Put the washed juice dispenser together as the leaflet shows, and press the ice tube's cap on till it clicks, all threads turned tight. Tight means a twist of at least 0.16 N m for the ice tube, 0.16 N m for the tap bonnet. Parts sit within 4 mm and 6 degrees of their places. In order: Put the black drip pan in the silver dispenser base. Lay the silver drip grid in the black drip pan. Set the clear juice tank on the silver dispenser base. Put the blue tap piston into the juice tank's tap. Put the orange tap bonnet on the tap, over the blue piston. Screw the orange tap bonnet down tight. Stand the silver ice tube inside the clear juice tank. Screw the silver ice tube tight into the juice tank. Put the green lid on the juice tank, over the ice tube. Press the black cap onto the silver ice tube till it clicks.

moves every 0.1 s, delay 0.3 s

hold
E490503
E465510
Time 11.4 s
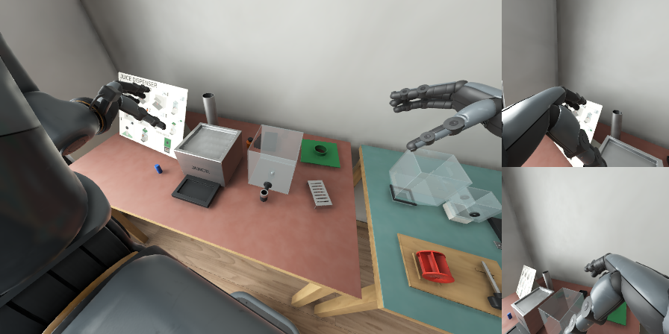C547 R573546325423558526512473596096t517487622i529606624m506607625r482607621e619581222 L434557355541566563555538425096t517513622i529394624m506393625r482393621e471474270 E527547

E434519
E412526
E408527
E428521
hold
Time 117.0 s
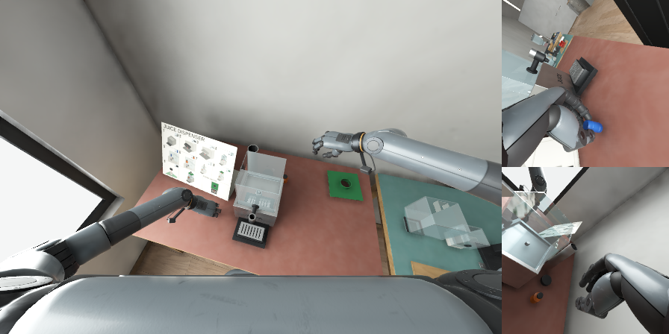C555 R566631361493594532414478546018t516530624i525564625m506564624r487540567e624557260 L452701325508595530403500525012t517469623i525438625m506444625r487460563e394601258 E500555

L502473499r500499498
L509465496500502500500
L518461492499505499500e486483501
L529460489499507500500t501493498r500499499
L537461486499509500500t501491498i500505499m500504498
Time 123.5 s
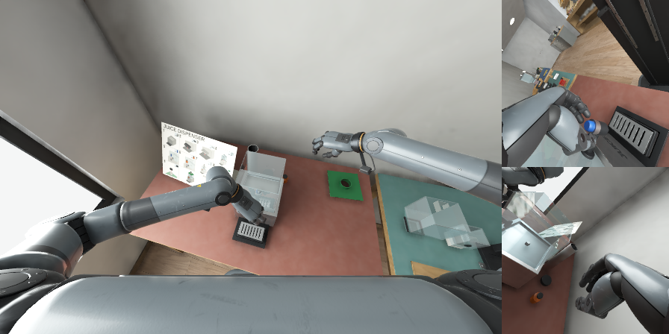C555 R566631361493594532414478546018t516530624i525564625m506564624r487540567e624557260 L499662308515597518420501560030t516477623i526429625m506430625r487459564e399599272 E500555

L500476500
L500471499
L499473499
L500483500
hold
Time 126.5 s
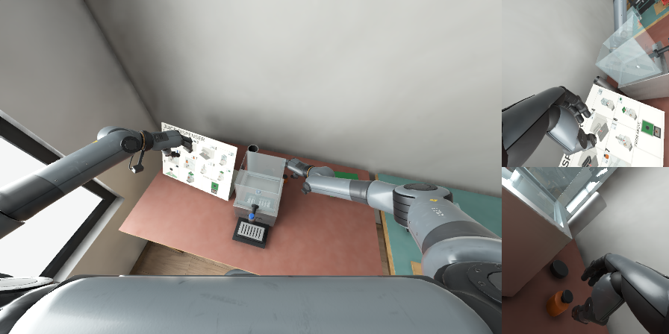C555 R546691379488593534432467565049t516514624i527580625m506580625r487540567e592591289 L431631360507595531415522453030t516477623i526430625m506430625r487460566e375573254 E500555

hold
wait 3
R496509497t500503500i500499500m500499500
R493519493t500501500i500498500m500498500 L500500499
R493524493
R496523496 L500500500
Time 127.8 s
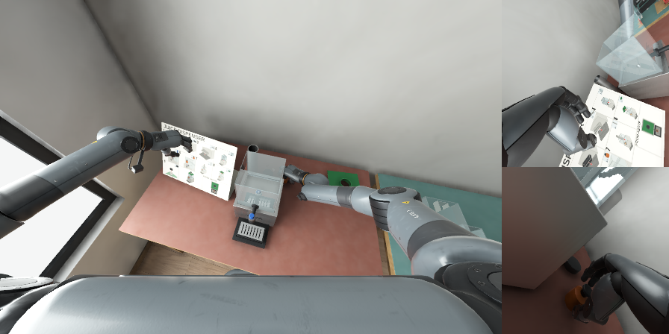C555 R543703376487593534432467565046t516515624i526578625m506578625r487540567e581598289 L431631359507595532414522453030t516477623i526430625m506430625r487460566e376573254 E500555

hold
R500501500t501502500i500497500m500497500
Rt500504500i500495500m500495500
Rt500505500i500495500m500495500
Ri500495500m500495500
Rt500504500i500495500m500495500
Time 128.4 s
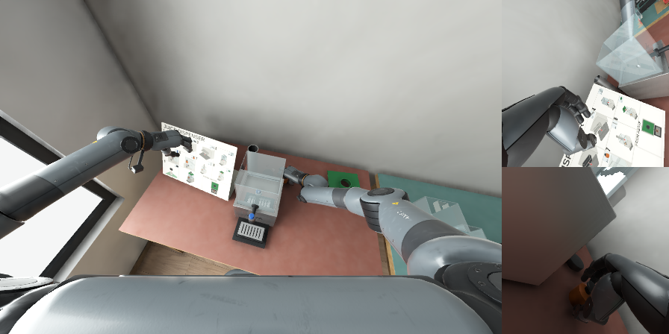C555 R543704376488593534432467565045t517516623i526577625m506577625r487540567e578599290 L431631360507595532414522453030t516477623i526430625m506430625r487460566e375573254 E500555

Rt500499500i500495500m500500499
Rt501504499i500499499m500499499
Rt501510498i500497499m500496499r500500498
Rt502515498i500495499m500494499r500500497
Rt501511498i500495499m500495499r500500497
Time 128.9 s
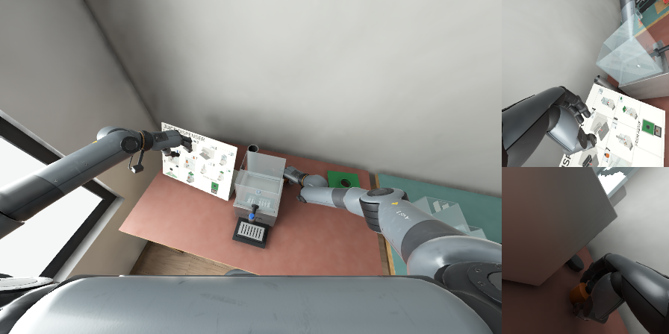C555 R543705376488593534432467565036t516519624i526571625m506572624r487540567e578599290 L431631360507595532414522453030t516477623i526430625m506430625r487460566e376573254 E500555

Ri500494499m500494498r500500497
Rr500500497
Rm500494499r500500497
hold
Rm500495499r500500497
R500498500
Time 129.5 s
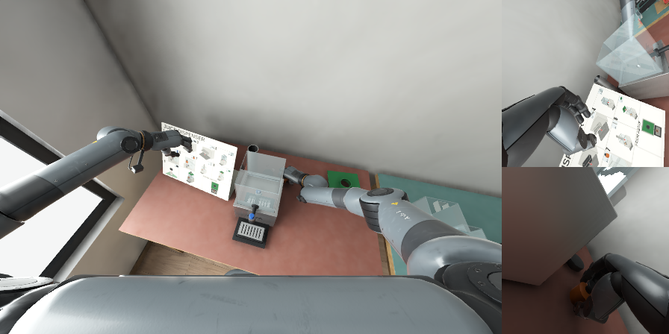C555 R543705376488593534432467565033t517521623i526571624m506571624r487541562e578599290 L431631360507595532414522453030t516477623i526430625m506430625r487460566e376573254 E500555

R501487500
R501473501r500501498
R500460507500499500500e536479496
R499453513500497500500
R498447521500495500500t501512498m500494498r500502499
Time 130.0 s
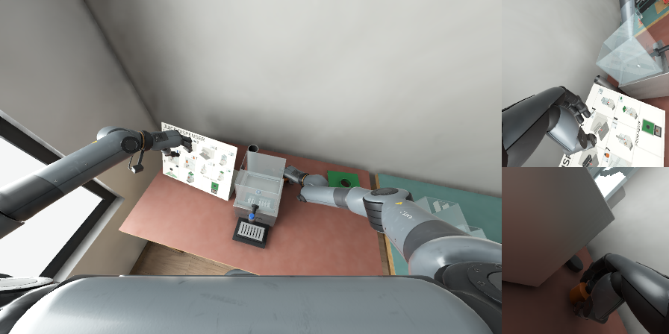C555 R543704376488593534432467566033t517521623i526571624m506571625r487541558e582598289 L431631359507595531414522453030t516477623i526430625m506430625r487460566e376573254 E500555

R498447526500495500500t501513498i500494499
R499446529500495500500t501515497i500493499m500493498r500501500
R499446528499495500500
R500446527500495501500t501516497
R500447527500494501500
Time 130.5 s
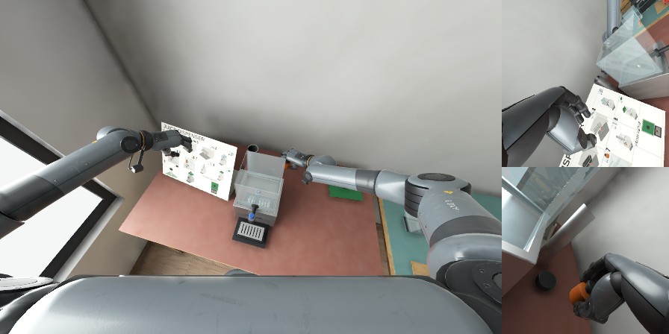C555 R543680383486593534429467562033t517521623i526571624m506571624r486543556e595583293 L431631360507595532414522453030t516477623i526430625m506430625r487460566e375573254 E500555

R500447528500494500500
R499445529500495500500
R499446528499495500500e482473513
R499446528499495501500e485484508 Le500500500
R498445525500495501500e490491506
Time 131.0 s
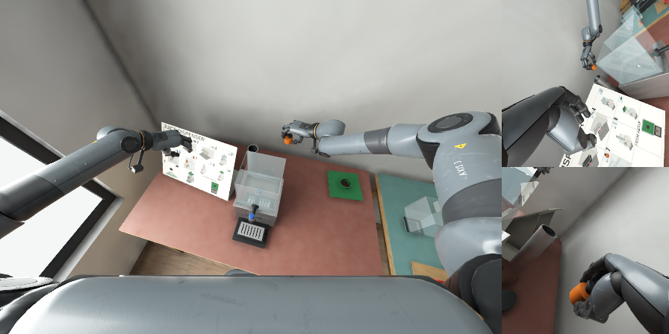C555 R542647400483593533422467553033t516522623i526570625m506571624r486543556e590556306 L431631360507595532414522453030t516477623i526430625m506430625r487460566e375573254 E500555

R496447517500494500500e494491503
R488455496500495500500e509478495
R480467473500496501500e522464486
R477483456500497501500e530468479
R477498446e535483474
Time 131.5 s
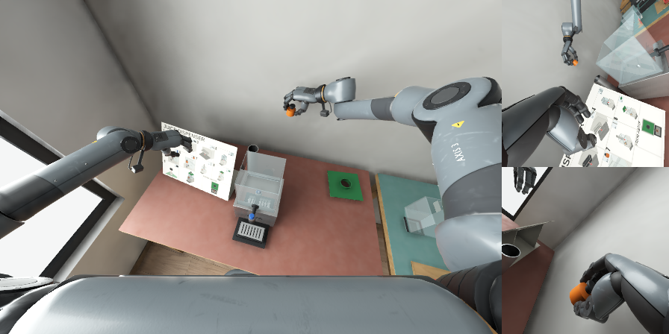C555 R541617413480593530417467545033t516522623i526570625m506571624r486543556e583546310 L431631359507595531414522453030t516477623i526430625m506430625r487460566e375573254 E500555

R476505443500499500500
R477508444
R477509445499498500500
R476509444
R476509444
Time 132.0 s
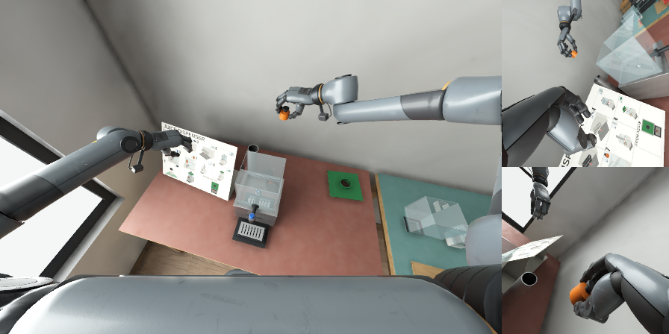C555 R529610390479593530415467541033t516522623i526570625m506571624r486543556e599534299 L431631360507595532414522453030t516477623i526430625m506430625r487460566e376573254 E500555

R476508443
R477508443
R477508444499498500500
R477508445
R476508445
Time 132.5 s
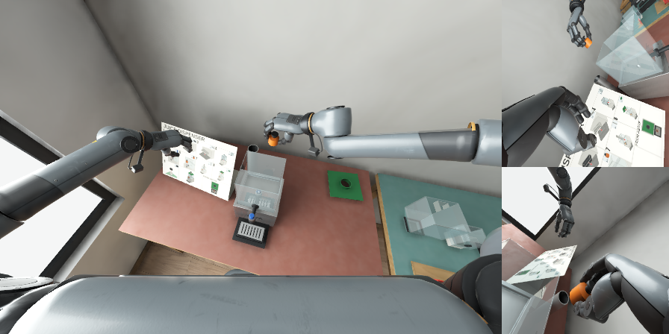C555 R517614360479593529414468540033t516522623i526570625m506571624r486543556e613543285 L431631360507595531414522453030t516477623i526430625m506430625r487460566e376573254 E500555

R477510445500499500500
R478512446500498500500e500526493
R480520449500497500500e498530494
R484530454499496500500e496535492
R492542469499495500500e496535488
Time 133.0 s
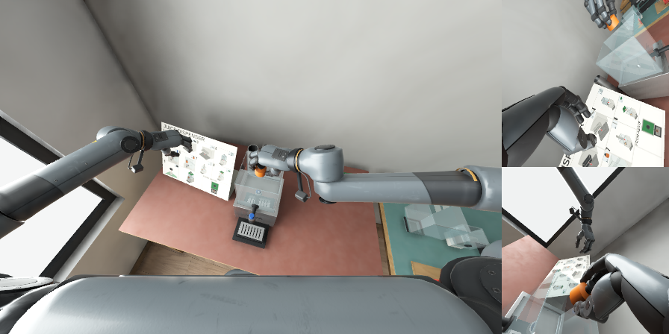C555 R505619329478593529414468539033t516522623i526570625m506571624r486543556e618557277 L431631359507595531414522453030t516477623i526430625m506430625r487460566e376573254 E500555

R499551483500494501500e496532486
R502549492500494501500e495529486
R503541497499496500500e495526486
R502531499
R501524499
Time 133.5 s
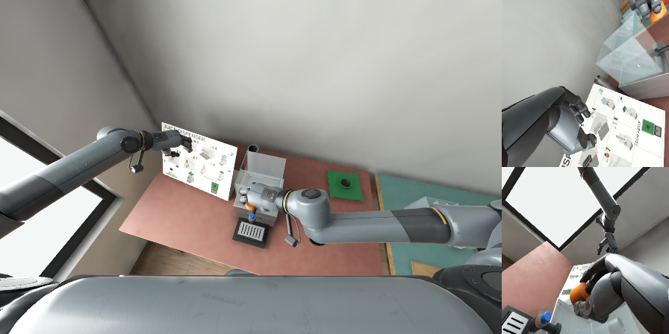C555 R499638309476593527411468532033t516522623i526570625m506571624r486543556e616575271 L431631360507595532414522453030t516477623i526430625m506430625r487460566e376573254 E500555

R500512500
hold
hold
hold
R500500500
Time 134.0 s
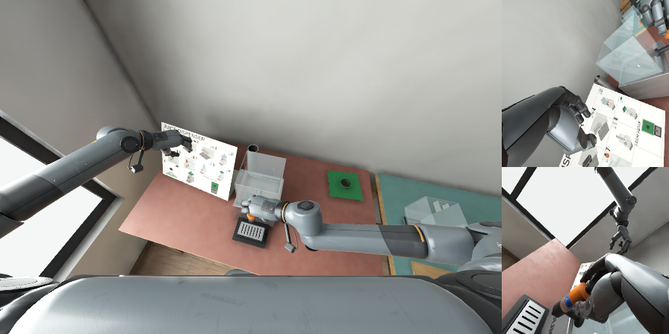C555 R499653308475593526410468529033t516522623i526570625m506571624r486543556e613586266 L431631360507595532414522453030t516477623i526430625m506430625r487460566e375572254 E500555

R500501500500500499500
R500502500499500498500
R500503500
R499503501
R500503500
R500503500
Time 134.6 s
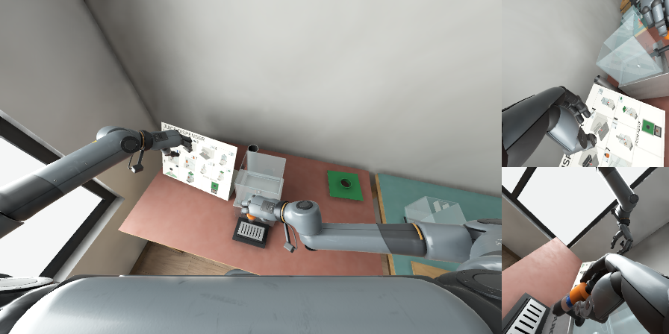C555 R499654308477594525409470530033t516522623i526570625m506571624r486543556e613585267 L431631360507595532414522453030t516477623i526430625m506430625r487460566e375572254 E500555

R500503500
R500503500
R500503500
R500503500
R500503499
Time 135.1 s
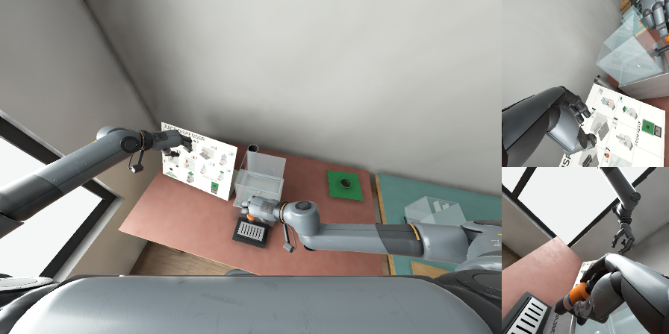C555 R499656308477594525409470530033t516522623i526570625m506571624r486543556e612586267 L431631360507595532414522453030t516477623i526430625m506430625r487460566e375572254 E500555

R500503499
R500503500
R500503500
R500503500
R500499500
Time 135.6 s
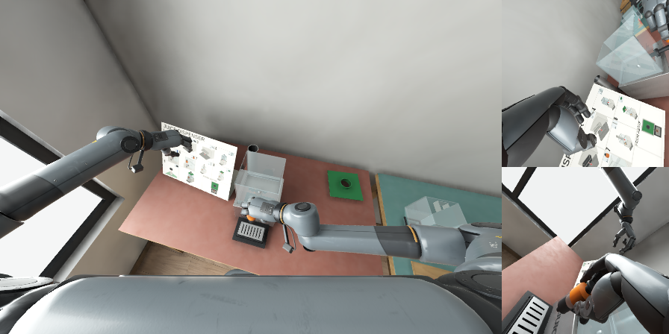C555 R499657308477594525409470530033t516522623i526570625m506571624r486543556e612588266 L431631360507595532414522453030t516477623i526430625m506430625r487460566e375572254 E500555

Rt502513498m500495499
Rt502513497
hold
hold
hold
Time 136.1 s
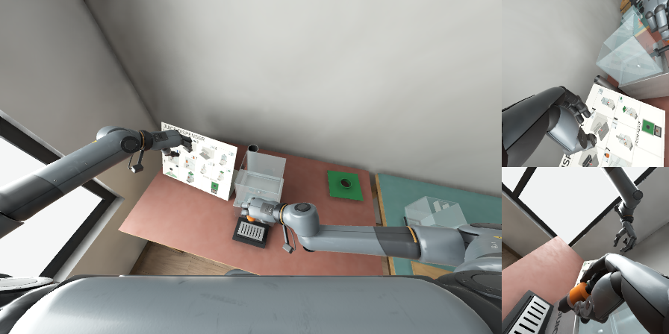C555 R499658308477594525409470530033t516521624i526571625m506571625r486543556e612588266 L431631360507595532414522453030t516477623i526430625m506430625r487460566e376572254 E500555

R499500500500512500500
R498500500500526500500t502515497i500492498m500493498
R497500499500540500500m500494498e478544456
R497500500500550500500t502516497
R497500501501554500500e443554453
R497500501501555499500
R498500502500555499500e420539470
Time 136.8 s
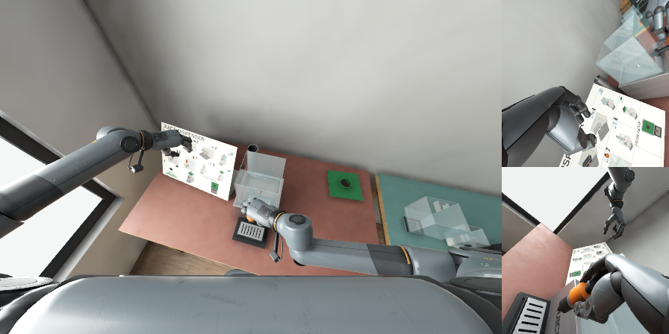C555 R499658308487594531425470560032t516521623i526570625m506570625r486543556e607600254 L431631360507595532414522453030t516477623i526430625m506430625r487460566e375572254 E500555

R498500502500555500500
R499500503501555499500
R499500503500553499500e418505502
R499500502500544499500e441498519
R500500502500533499500e462496523
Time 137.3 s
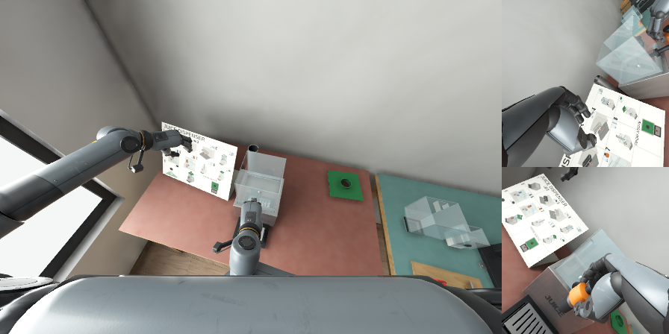C555 R499658308518595527512471595032t516521623i526570624m506570624r486543556e570623234 L431631360507595532414522453030t516477623i526430625m506430625r487460566e376573254 E500555

R501500502500518499500
hold
hold
R501500500
hold
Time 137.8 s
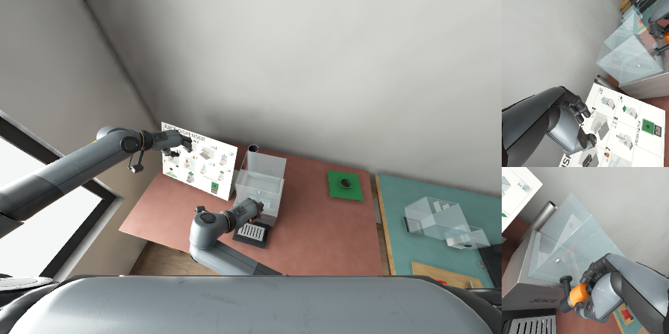C555 R499658308532594508570471565032t515521623i526570624m506570624r486543556e541623239 L431631359507595531414522453030t516477623i526430625m506430625r487460566e376572253 E500555

Rt503512498i500495499m500496499
Rt501504500i500498500m500499500
R500500500501497500500t500499500i500501500m500501500e507501503
R500500500501487500500t500499500i500501500m500501500e521503500
R501500499501475501500t500498500i500502500m500502500
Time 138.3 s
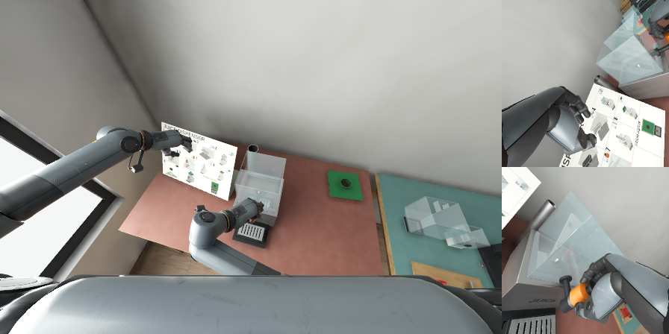C555 R499658308532594507571471564032t515521623i526570624m506570624r486543556e541623239 L431631360507595532414522453030t516477623i526430625m506430625r487460566e376572254 E500555

R502500498500462501500t500498500i500502500m500502500
R502500497501452500500t500496500i500505500m500505500r500499502
R502500497501448500500t501497500r500499505e582487511
R503500497501447501500t501499500i500503500r500499505
R503500498500448501500t501501500r500499505e579463526
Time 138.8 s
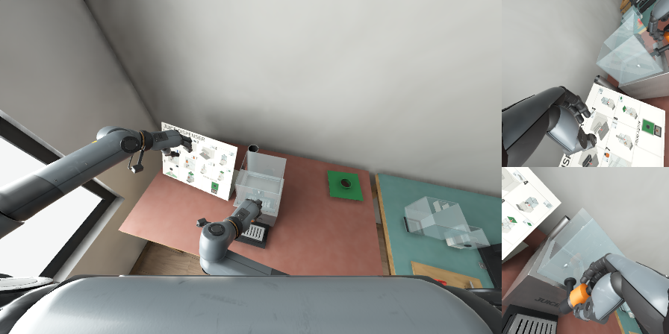C555 R499658308527594519545470584038t516518624i526572625m506573625r486543556e557624239 L431631360507595531414522453030t516477623i526430625m506430625r487460566e376573254 E500555

R502500499500447500500i500501500r500499505
R502500500500447500500r500499504e560445537
R503500500499448501500r500499503
R503499501499448501500
R503499501499449501500
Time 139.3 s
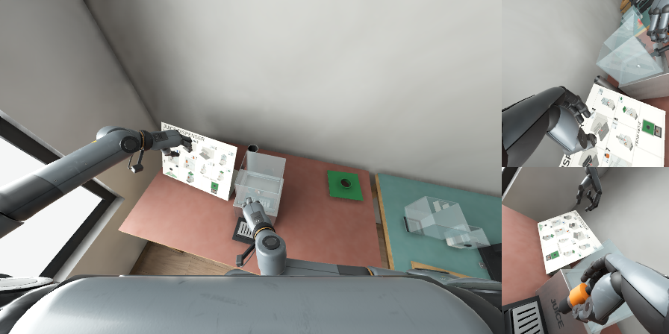C555 R499658308499594535454469583044t517516624i526576625m506577625r487541564e598609250 L431631360507595532414522453030t516477623i526430625m506430625r487460566e375572254 E500555

R503499502499457501500
R502499503499468501500
R501499502499482500500
R501499501499494500500
hold
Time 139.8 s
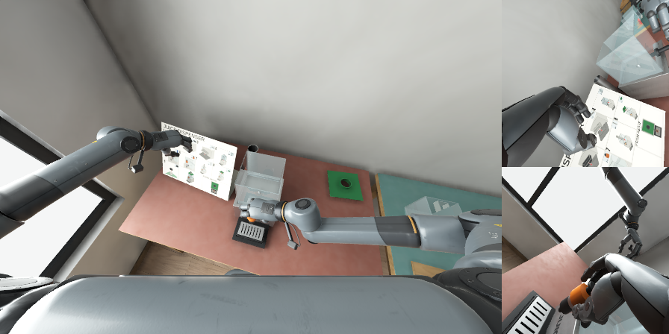C555 R499658307472594521406469513044t517516624i526577625m506577625r487540567e611582273 L431631360507595532414522453030t516477623i526430625m506430625r487460566e375573254 E500555

hold
R500500500500501500500t500503500i500497500m500497500
Rt500505500i500495500m500494500
R499500500500502500500t500505500
Rt500505500i500495500m500494500
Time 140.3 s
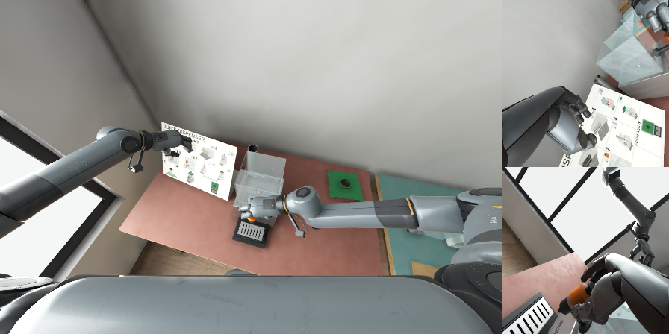C555 R499658307469594515405469498044t517516624i526577625m506577625r487540567e610578279 L431631360507595532414522453030t516477623i526430625m506430625r487460566e375573254 E500555

R499499500500502500500t500499500i500495500m500494500
R499500500500502500500t500499500i500495500m500499500
R500500500500502500500t501506499i500499500m500498499
R501500500500504500500t501514498i500498499m500496498r500500498
R500501500500513500500t502518497i500496499m500493498r500500497
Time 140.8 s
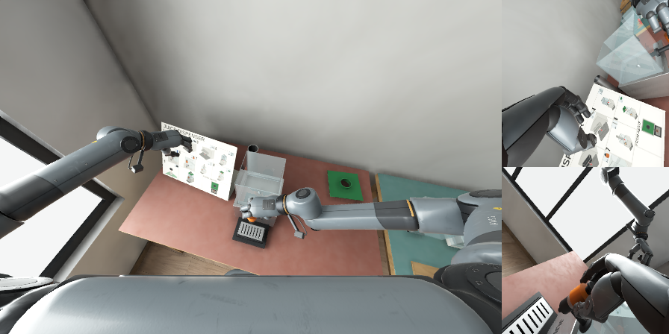C555 R499658307470594516405469501035t516519624i526570625m506571625r487540567e610579278 L431631360507595532414522453030t516477623i526430625m506430625r487460566e375573254 E500555

R499500499500524500500i500494499m500493498r500500497e503521474
R498500498501536500500t502516496i499493498m500491497r500500497e499532464
R497500499501546500500r500500497
R497500500501551500500r500500497e475553457
R497500501501552500500r500500497
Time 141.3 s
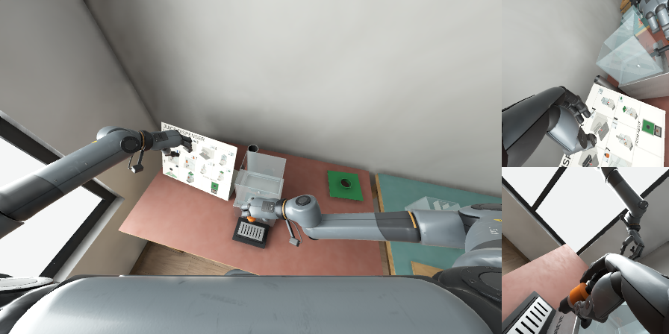C555 R499658307474594521407469520032t516522624i526571625m506571625r487540564e612583271 L431631359507595531414522453030t516477623i526430625m506430625r487460566e375573253 E500555

R497500502501552500500e446555463
R497500503501551500500r500501497
R498500503501552500500e426540473
R499500503501552499500
R499500504500551499500t501517497m500493498r500501499
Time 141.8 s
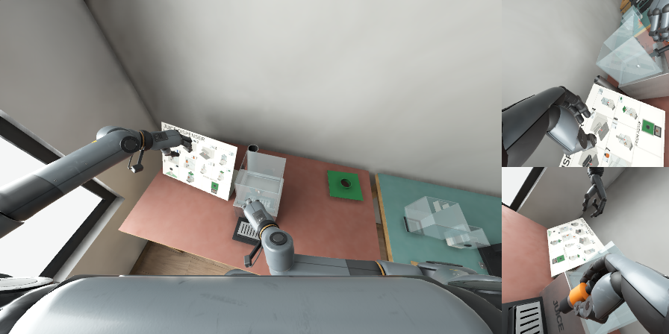C555 R499658308497594534452469582032t517521623i526570624m506570625r487540560e596610250 L431631360507595532414522453030t516477623i526430625m506430625r487460566e375572254 E500555

R500500504500549499500
R500500503501541499500e439500504
R501501502501531499500
R501500502500517500500
hold
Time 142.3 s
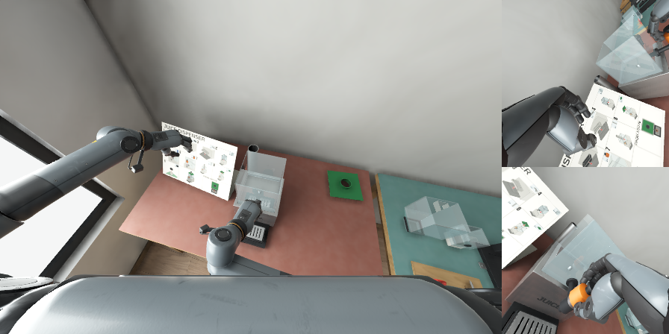C555 R499659309528594519548470582032t516520623i526569624m506569625r487542557e555624239 L431631360507595532414522453030t516477623i526430625m506430625r487460566e376572254 E500555

hold
hold
hold
R501500501501499499500t502513498i500496499m500494498r500501500
R501500501501496499500t501504500i500499500m500498500e508501504
